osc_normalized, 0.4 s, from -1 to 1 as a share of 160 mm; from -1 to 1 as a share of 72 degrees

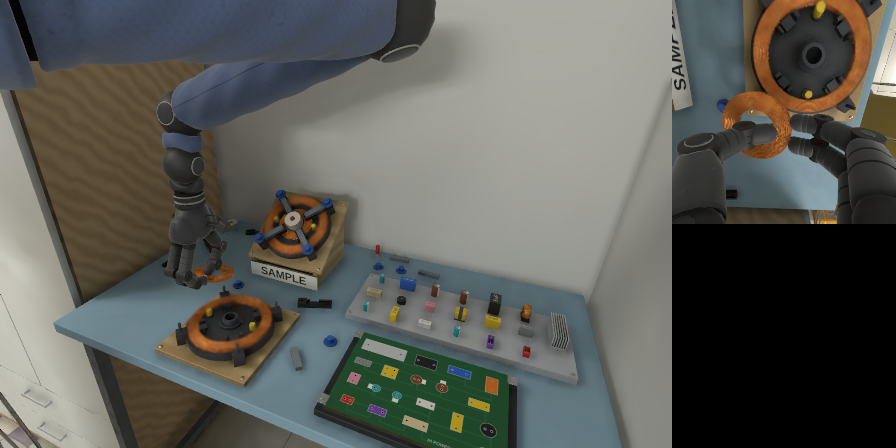R 534 -62 95, -1 -2 -100, -98 -18 1, 13, tips 0 -20 159, 15 16 160, -15 16 160. Base. Camera 87 -696 583, 76 48 -44, 54 -84 1

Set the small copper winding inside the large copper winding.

[-0.220, -0.500, -0.025, -0.005, 0.005, 0.000, 1.00, 0.000, 0.000, 0.000, 0.000, 0.000, 0.000, 0.000, 0.000, 0.000, 0.000, 0.000, 0.000]
